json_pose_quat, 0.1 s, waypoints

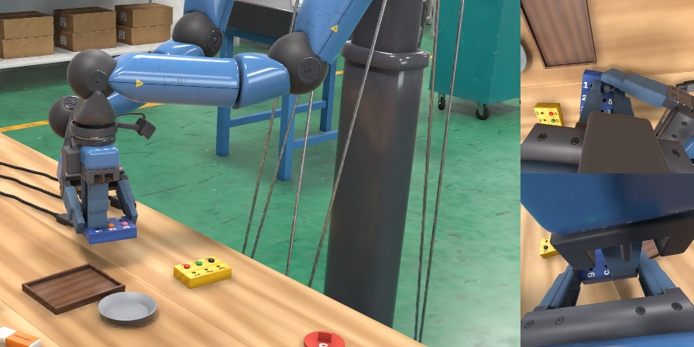R 528 57 69, 15 85 -50, 98 -18 0, 74. L 548 59 78, 0 0 -100, -18 -98 0, 19. Camera 1088 1144 579, -59 -74 -33, -79 61 5
{"right": {"position": [0.528, 0.057, 0.069], "rotation": [0.321, -0.665, -0.556, -0.381], "gripper": 0.074}, "left": {"position": [0.548, 0.059, 0.078], "rotation": [0.001, 0.996, -0.089, 0.000], "gripper": 0.019}}

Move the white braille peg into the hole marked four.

{"right": {"position": [0.527, 0.057, 0.069], "rotation": [0.322, -0.665, -0.556, -0.382], "gripper": 0.062}, "left": {"position": [0.548, 0.059, 0.080], "rotation": [0.001, 0.996, -0.085, -0.001]}}
